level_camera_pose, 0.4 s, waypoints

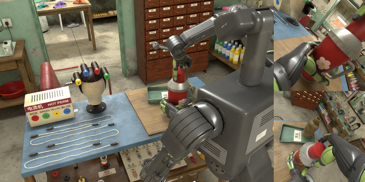R 183 595 1105, 0 100 0, 50 0 87, 83, tips 15 -2 124, 24 96 126, 6 95 125, -10 41 63, -21 39 58. L 177 761 1095, 43 21 88, 90 0 -44, 96, tips 14 27 114, 21 -121 115, 4 -122 116, -12 -122 112, -28 -118 92. Base. Camera 859, -3 53 85, 100 5 0
R546649526500600500550500587083t500500500i500500500m500500500r500500500l500500500 L544690524543521588590500456096t500500500i500500500m500500500r500500500l500500500 B500500500

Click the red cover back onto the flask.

R553633526500600500550500587082r500500503l500500501 L535685505543521588590500456096t501500500r500501500
